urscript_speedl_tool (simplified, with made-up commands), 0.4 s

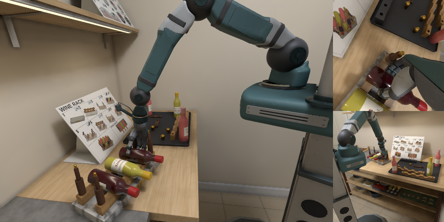R -154 381 578, -37 77 -52, 35 63 69, 44, tips 15 18 124, 21 76 125, 4 77 126. Base. Camera 462, -1 34 94, 100 4 0

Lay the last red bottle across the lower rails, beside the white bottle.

speedl(in_tool([-0.001, 0.001, 0.003, 0.01, -0.01, -0.02]), a=5)
rq_move(177)
set_thumb([0.003, 0.003, 0.000])
set_index([0.000, 0.000, 0.000])
set_middle([0.000, -0.003, -0.002])
set_base([0.000, 0.000, 0.000])
